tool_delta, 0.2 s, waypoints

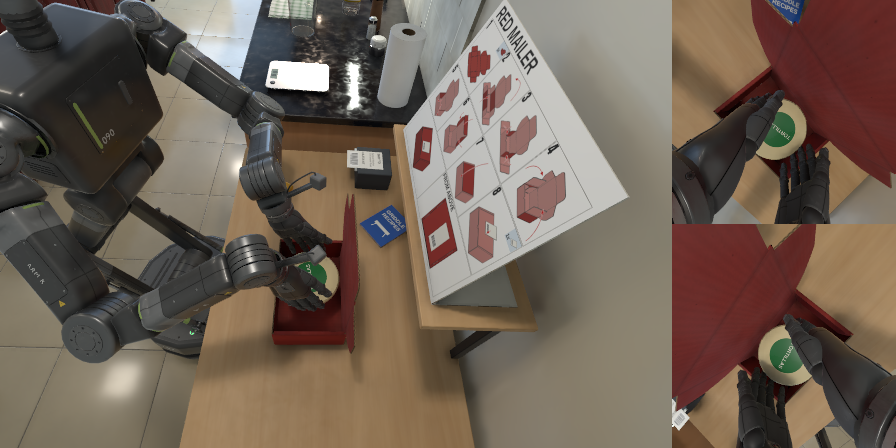R -14 672 352, 21 56 81, 30 75 -59, 29, tips 55 104 74, 27 144 97, 4 152 104, -18 143 99, -39 121 88. L -12 673 343, 24 55 -80, -29 -74 -60, 32, tips 56 -104 74, 27 -145 95, 4 -156 98, -18 -148 91, -40 -122 85. Base. Camera 1647, 6 82 56, 100 -7 0

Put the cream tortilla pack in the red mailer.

R497516519503500500497t500500500i500500500m500494505r503493506l500502497 L496485518497500500485t500500500i500500501m498508510r501506508l500499500 B500500500
